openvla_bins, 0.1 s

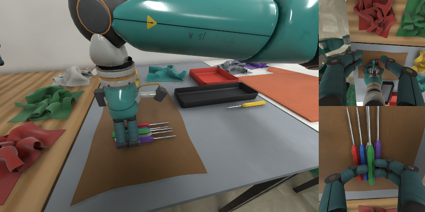R -69 73 286, 0 79 61, 17 60 -78, 11, tips 0 -15 129, 12 13 130, -12 12 130. L -222 -52 129, 0 80 61, -21 -59 78, 39, tips 0 29 145, 12 -28 146, -12 -28 146. Base. Head -12 38. Camera 248, 0 -79 -61

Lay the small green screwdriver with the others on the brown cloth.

128 128 128 128 128 128 14 128 128 128 128 128 128 128 128 128 128 128 128 128 128 128 80 128 128 128 128 128 128 128 128 128 128 128 128 128 128
